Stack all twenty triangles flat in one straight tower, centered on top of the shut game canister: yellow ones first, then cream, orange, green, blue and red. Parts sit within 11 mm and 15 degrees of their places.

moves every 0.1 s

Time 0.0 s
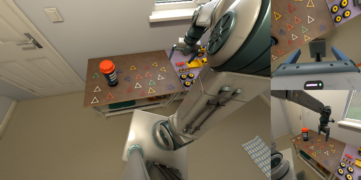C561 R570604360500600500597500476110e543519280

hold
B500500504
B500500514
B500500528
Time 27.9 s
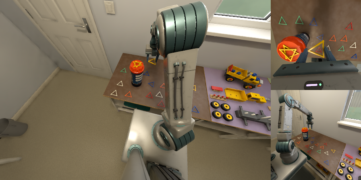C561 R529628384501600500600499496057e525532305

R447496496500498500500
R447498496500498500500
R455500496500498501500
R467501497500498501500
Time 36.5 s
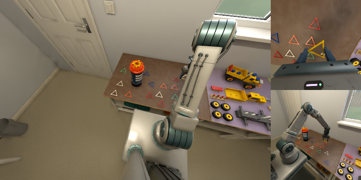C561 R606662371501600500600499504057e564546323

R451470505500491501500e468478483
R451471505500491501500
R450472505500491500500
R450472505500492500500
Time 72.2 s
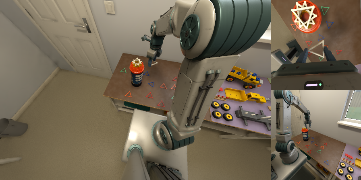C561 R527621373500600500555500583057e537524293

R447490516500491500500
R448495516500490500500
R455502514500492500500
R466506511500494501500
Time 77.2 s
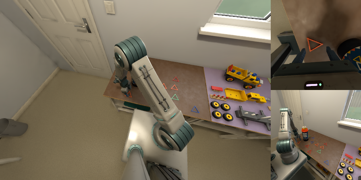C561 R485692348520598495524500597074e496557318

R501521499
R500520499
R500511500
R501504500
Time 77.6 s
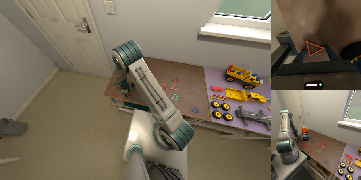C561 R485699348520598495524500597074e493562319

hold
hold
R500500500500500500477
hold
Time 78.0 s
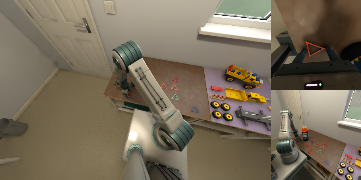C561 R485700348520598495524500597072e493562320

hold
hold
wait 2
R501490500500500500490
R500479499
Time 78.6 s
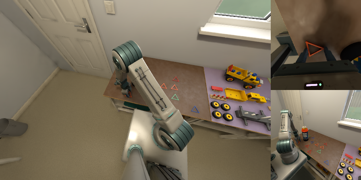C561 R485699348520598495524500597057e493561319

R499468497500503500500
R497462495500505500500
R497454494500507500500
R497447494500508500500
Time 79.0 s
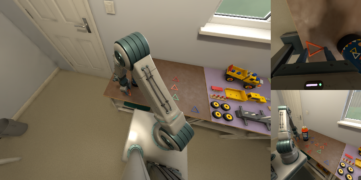C561 R484683346519598494530500595057e499549312

R498444496499508499500
R499445497499508499500
R500446499500509500500
R501445501500509500500
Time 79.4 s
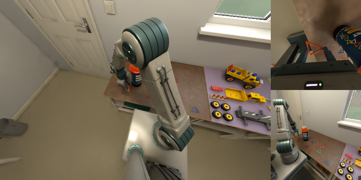C561 R484662345519598492540500592057e508536302

R503445504499509500500
R504446508499508500500
R507447512500508500500
R509449516500509500500
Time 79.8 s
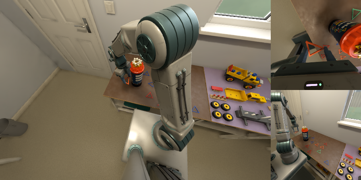C561 R485636348517598489553500585057e516529294

R513453522500509500500e509495495
R517458529500508499500
R520468536500508499500
R524478542500509500500
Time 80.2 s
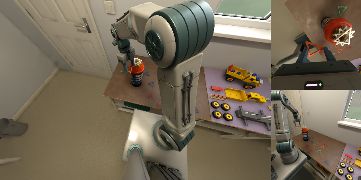C561 R492618360516598487563500578057e520528295

R526492546500509500500
R526502546500508500500
R522509538500507500500
R517511528500505500500
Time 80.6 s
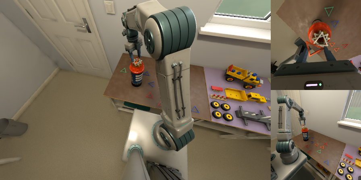C561 R502617378514598484572501569057e520534306

R510508517501503500500
R505505509501502500500
R502502504
hold
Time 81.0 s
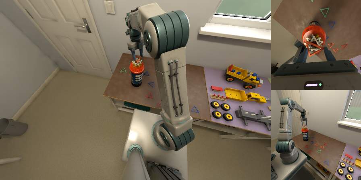C561 R505619383514598485574500567057e520537311

hold
hold
hold
R501507500
R501513500
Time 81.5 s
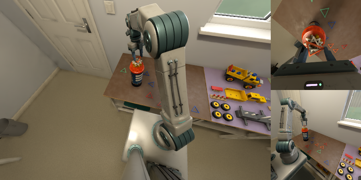C561 R506621383514598485574500567057e520537311

R500513500
R500508499500500500517
hold
hold
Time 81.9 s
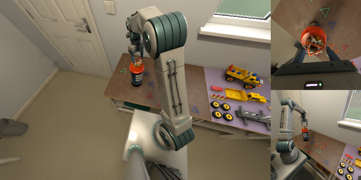C561 R505624383514598485574500567074e520538312

hold
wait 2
R500492500
R503485500
R517484497501502500500
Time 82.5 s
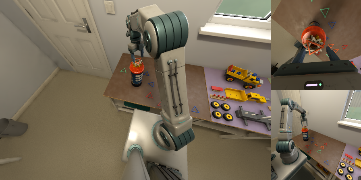C561 R506621383514598485574500567074e520537311

R533489493501504501500
R546494490502505502500
R551499489502506502500
R552508488502507502500
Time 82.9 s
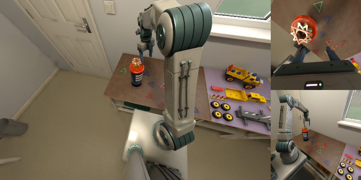C561 R523618380511599486579500561074e528531305

R550517489502507502500e515493492
R547527490502506501500
R542534491503506501500
R538540492503506501500
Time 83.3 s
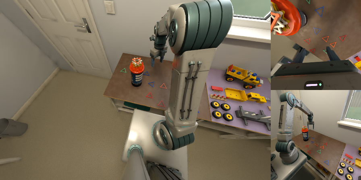C561 R543629375507599489584500554074e535529304

R534543493502507502500
R529546495502507501500
R526549495503506501500
R523550495503506501500
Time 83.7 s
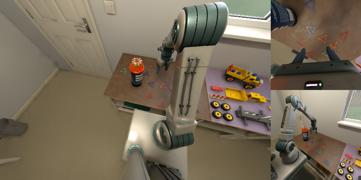C561 R556648373504600492589500545074e539533311

R521550496503506501500
R520552497503506501500
R518553497503507501500
R516553497503507501500
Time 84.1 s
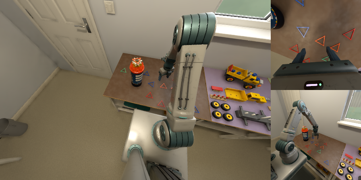C561 R564671371502600495593500537074e545543323

R515551497503506501500
R512544498503505501500e516525522
R509533499503504501500
R505520499502503500500
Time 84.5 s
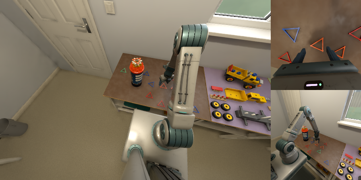C561 R570690370500600499596500529074e552553332

R503511499
R501505500
R500502500
hold
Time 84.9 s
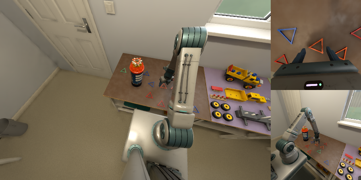C561 R570693370500600500596500528074e553556334

hold
hold
R501511500
R501521500
R500520500
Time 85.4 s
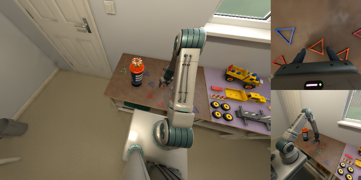C561 R571697370500600500596500528074e555559336

R500511500
R500504499
hold
R500500500
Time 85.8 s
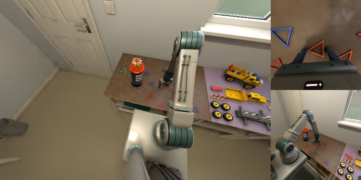C561 R570700370500600500596500528074e555561337

R500500500500500500477
hold
hold
hold
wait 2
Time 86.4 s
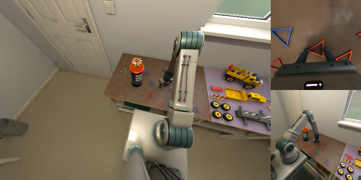C561 R571700370500600500596500528057e555561337

R500490500500500500490
R499479500
R496469501
R492464501
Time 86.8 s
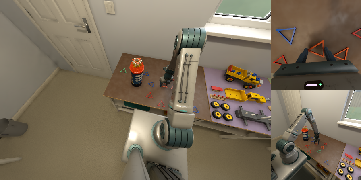C561 R570693370500600500596500528057e553555334

R488457502
R486452502
R484450502500499500500
R483450503
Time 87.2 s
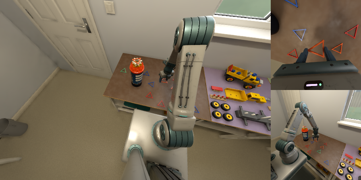C561 R565676371500600500596500528057e546543323

R483451503e482476472
R481451503
R479452504500499500500
R478453504
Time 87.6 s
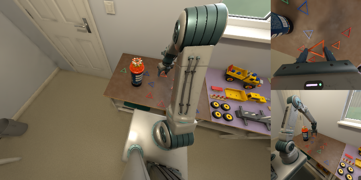C561 R556652372500600501596500529057e540533310

R476454504
R473455505499499500500
R469458506
R467461506
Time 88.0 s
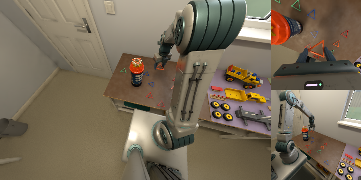C561 R545633374501600500595500531057e536527300

R463464506
R459468507500499500500
R455476508
R452483508
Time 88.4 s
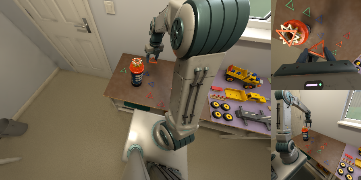C561 R527619377501600500595499531057e532526297

R450491509500499501500
R450498509
R458504507e480509509
R468506505
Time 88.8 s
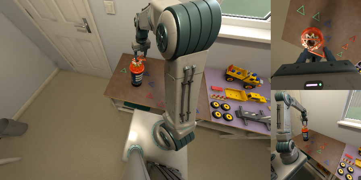C561 R507618381500600500595500532057e525529300

R480505503
R490503502
R496501501500499500500
hold
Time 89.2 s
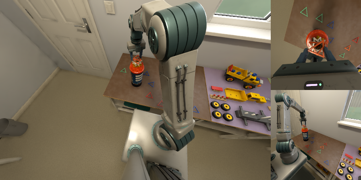C561 R501619382500600500595500532057e522530301

hold
R500500500
hold
hold
R500506500
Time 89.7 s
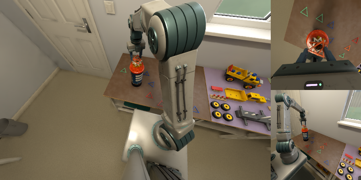C561 R501619382500600500594500533057e522531301

R501512500
R500512500
R500507500500500500517
hold
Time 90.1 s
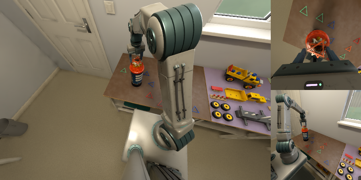C561 R501624382500600500594500533074e521531303

hold
hold
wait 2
R500493500
R503485499501501500500
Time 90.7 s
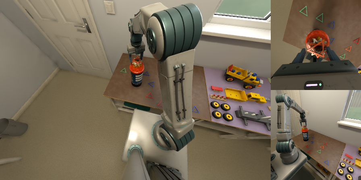C561 R501623382500600500594500533074e521531302

R517484497501504500500
R533488494500508500500
R546494493499511500500
R552498492500512500500
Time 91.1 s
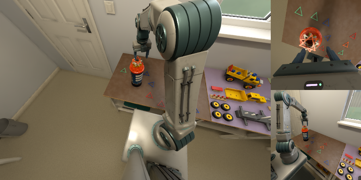C561 R513618380500600500597500523074e526528298

R554504491500513500500
R554510490500513500500
R552516491500513500500
R550521492500513500500
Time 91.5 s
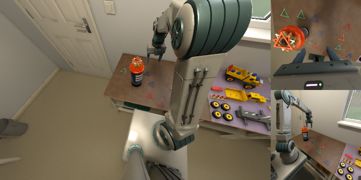C561 R536621376500600500600500504074e533525296

R548525492500513500500
R547529492500513500500
R545532492500513500500
R542535493500513499500e506510520
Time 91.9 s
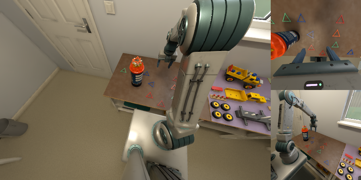C561 R556633373499600500599501485074e538527301

R540537493500512499500e506512523
R538538494500512500500e510514525
R538540494500513500500
R537541494500513500500
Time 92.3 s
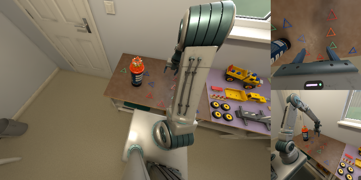C561 R573650370500600500594500467074e542533311

R534543494500513500500
R533543494500513500500
R533544495500513499500
R531545495500513499500
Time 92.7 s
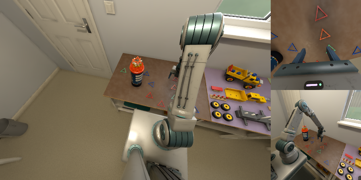C561 R587668368500600500586500449074e551543323

R529546495501513500500
R528545495501513500500
R523539496500511500500
R517530497500508500500
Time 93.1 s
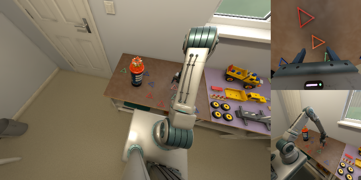C561 R598687365500600499575500434074e562556332

R510518499501505500500
R506510499
hold
R500501500
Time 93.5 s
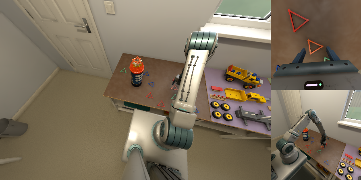C561 R602693365500600500572500431074e566560334

R500500500
hold
hold
hold
R500511499
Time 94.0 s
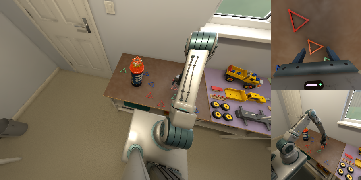C561 R602693365500600500572500431074e566560334

R499521499
R500520500
R500511500
R500504500
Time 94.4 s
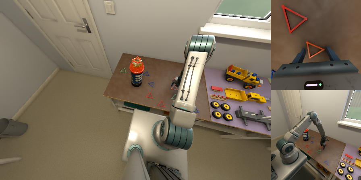C561 R601700365500600500572500431074e569565337

R500502500
hold
R500500500500501500477
hold
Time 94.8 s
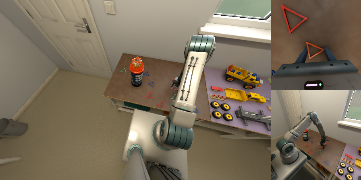C561 R601701365500600500572500430057e569565337

hold
hold
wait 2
R500490500500500500490
R499479500500499500500
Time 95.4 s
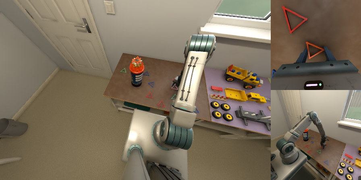C561 R602698365500600500572500430057e568564336

R492470501500497500500e481480492
R484466502499495500500e474476489
R477459504499494500500e472472485
R474455504500493500500e471469480
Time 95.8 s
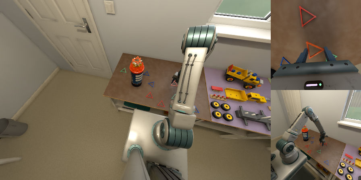C561 R594682366500600500577500436057e559553331

R472454505500492500500e471469478
R470456505500491500500
R469456506500491500500
R467457506499492500500
